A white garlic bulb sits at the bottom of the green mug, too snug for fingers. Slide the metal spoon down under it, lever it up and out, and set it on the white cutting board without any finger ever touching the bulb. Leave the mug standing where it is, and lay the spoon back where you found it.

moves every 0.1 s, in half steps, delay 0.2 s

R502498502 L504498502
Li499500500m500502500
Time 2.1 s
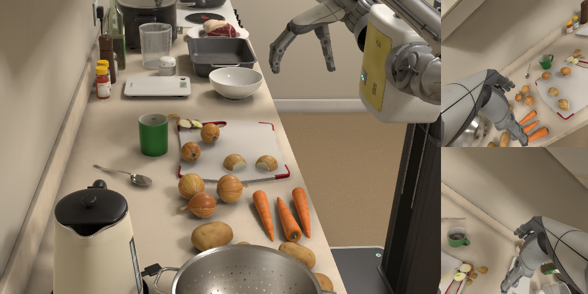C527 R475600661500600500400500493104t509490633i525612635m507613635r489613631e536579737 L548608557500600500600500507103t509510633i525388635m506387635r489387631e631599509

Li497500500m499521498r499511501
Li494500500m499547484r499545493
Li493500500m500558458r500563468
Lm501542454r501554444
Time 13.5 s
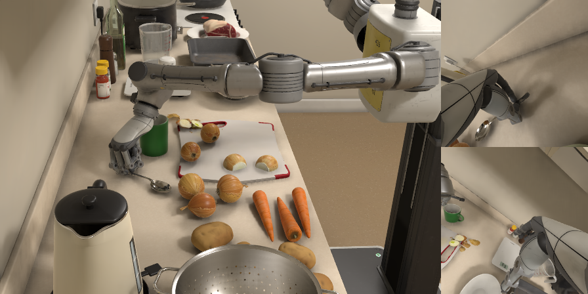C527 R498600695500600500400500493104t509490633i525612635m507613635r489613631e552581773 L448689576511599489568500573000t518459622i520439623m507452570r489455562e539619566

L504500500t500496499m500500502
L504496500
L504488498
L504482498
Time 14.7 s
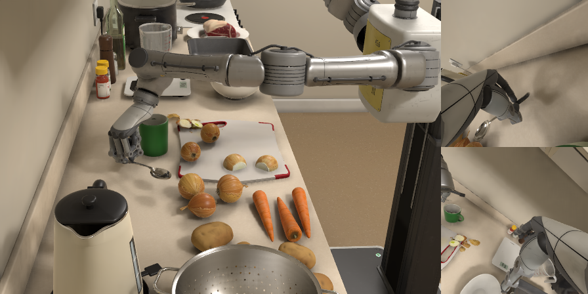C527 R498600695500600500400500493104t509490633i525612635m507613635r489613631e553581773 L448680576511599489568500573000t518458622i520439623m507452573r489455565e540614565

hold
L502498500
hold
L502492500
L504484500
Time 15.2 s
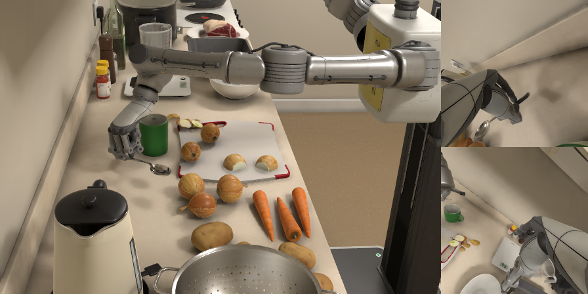C527 R498600695500600500400500493104t509490633i525612635m507613635r489613631e553581773 L448678576512599489568500573000t518459622i520439623m507452573r489455565e540613565

L504474500
L504466500
L502458500500498502500
L502452498502496502500
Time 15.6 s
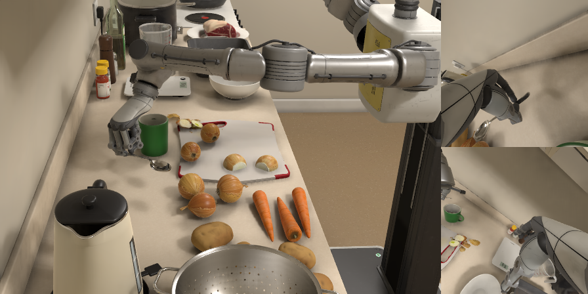C527 R498600695500600500400500493104t509490633i525612635m507613635r489613631e553581773 L448675576512599489568500573000t518459622i520439623m507452573r489455565e540612565

L504448496504492502500
L506450494504486504500
L506456492506482506500
L506464492508478508500
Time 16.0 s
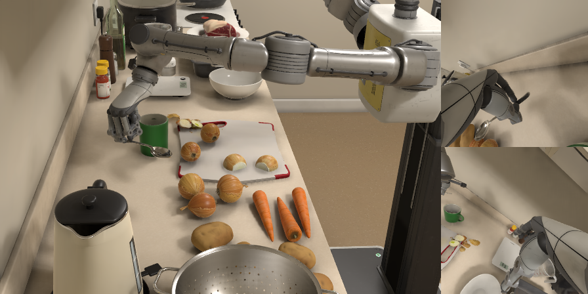C527 R498600695500600500400500493104t509490633i525612635m507613635r489613631e553581773 L448664576510599492565500576000t518458622i520439623m507452573r489455565e541607565

L508472490510472508500
L508476488512468510500t500496499i500504498m500500499r500500499
L508478488512464512500
L508478488512464512500
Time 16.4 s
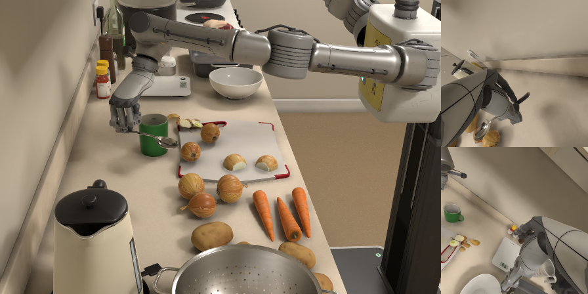C527 R498600695500600500400500493104t509490633i525612635m507613635r489613631e553581773 L449658574505600500549498587000t518458622i519439623m507452573r489455565e541604565

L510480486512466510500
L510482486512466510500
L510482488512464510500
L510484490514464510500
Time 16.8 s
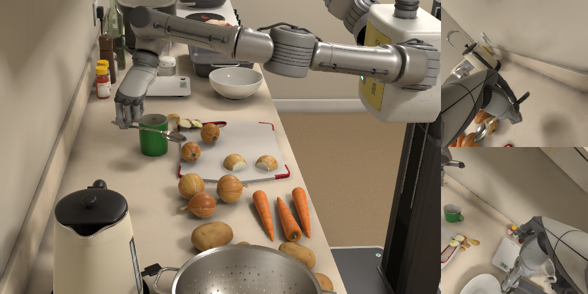C527 R498600695500600500400500493104t509490633i525612635m507613635r489613631e552581773 L449653572495599509526493596000t518459622i519439623m507452572r489455564e542602564

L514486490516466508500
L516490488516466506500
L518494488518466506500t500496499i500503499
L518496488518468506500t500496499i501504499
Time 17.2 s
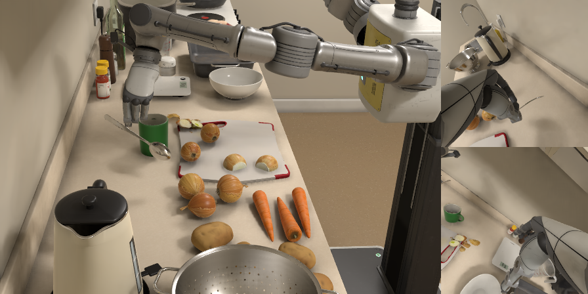C527 R498600695500600500400500493104t509490633i525612635m507613635r489613631e552581773 L451650570484597517500483599000t519456621i519441622m507453572r489455564e543602562

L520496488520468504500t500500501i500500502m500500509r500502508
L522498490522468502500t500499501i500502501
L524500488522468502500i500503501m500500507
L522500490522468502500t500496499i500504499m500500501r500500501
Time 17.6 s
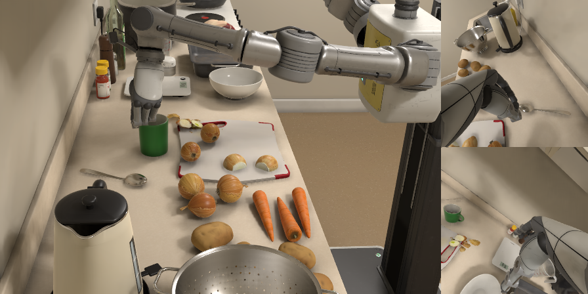C527 R498600695500600500400500493104t509490633i525612635m507613635r489613631e552581773 L454650568475593525477469592000t519455622i520441623m507453576r489456568e545602558

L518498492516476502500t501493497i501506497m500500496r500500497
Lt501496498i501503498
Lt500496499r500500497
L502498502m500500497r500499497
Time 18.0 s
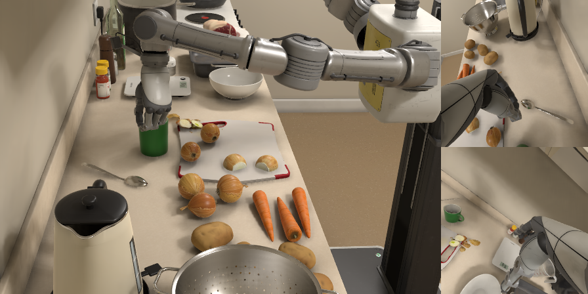C527 R498600695500600500400500493104t509490633i525612635m507613635r489613631e553581773 L457650566468589531461457582000t519455622i519442624m507453579r489457570e547604553

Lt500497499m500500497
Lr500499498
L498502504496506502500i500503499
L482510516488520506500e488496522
